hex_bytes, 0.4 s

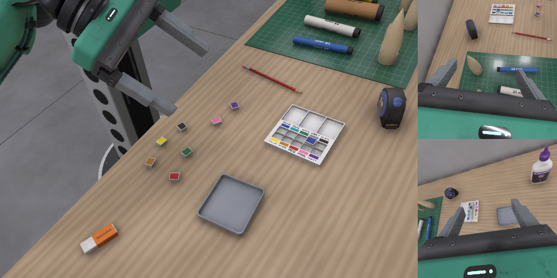R -62 279 363, 75 63 -20, -43 24 -87, 87. L 346 361 807, -26 66 -70, -82 24 52, 110. Camera 561, -7 74 67, 99 10 0

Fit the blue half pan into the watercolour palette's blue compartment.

798554BB77837507FF6557F87FC803800800800000
